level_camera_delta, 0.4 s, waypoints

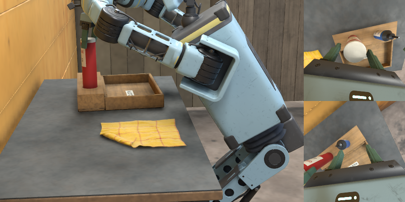R -231 328 2144, -33 94 8, 26 1 97, 68. L -249 329 1945, -17 98 6, 28 -1 96, 80. Base. Camera 572, 0 28 96, 100 1 0

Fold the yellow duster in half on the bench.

R512511488497514499468 L519458488499509499463
